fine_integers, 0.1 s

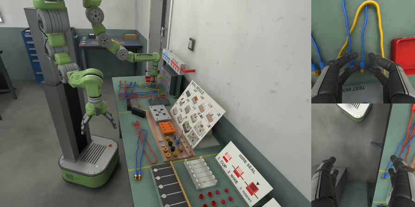R 406 -420 187, 0 0 -100, 82 57 0, 126, tips 18 -74 147, 18 74 147, -18 74 147, -18 -74 147. L 455 483 31, -4 -1 -100, -30 95 0, 23, tips 19 19 146, 18 -20 147, -18 -19 147, -18 19 147. Base. Camera 801 -1021 756, -17 83 -52, 97 24 6
40581,-41983,18687,-14557,-27840,15,12610,1842,-7383,14668,1842,7365,14673,-1842,7365,14673,-1842,-7365,14673,45461,48254,3127,4738,-30616,54,2287,1852,1926,14649,1842,-1961,14685,-1842,-1946,14655,-1842,1902,14674,0,0,0

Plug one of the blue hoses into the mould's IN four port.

40583,-41952,18704,-14557,-27840,22,12610,1842,-7381,14669,1842,7362,14675,-1842,7362,14675,-1842,-7362,14675,45333,48295,1557,4696,-30625,180,2314,1852,1988,14674,1842,-2005,14646,-1842,-1912,14645,-1842,1996,14701,4,0,1
